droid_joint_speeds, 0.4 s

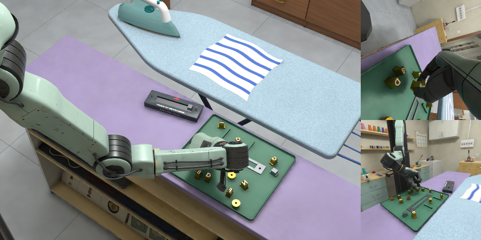R joints 23 26 62 46 -105 -151, 600 -48 53, 42 31 -85, -55 83 3, 3, tips 20 40 148, 22 71 150, 8 53 78, -13 50 70. Torso joints 762. Camera 43 -875 1408, 31 57 -76, 87 -49 -1

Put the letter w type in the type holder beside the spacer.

[-0.16, -0.09, 0.37, 0.15, 0.30, 0.65, 1.00, 0.000, 0.000, 0.000, 0.000, 0.000, 0.000, 0.000, 0.001, -0.004, 0.000, 0.002, -0.003, 0.000]
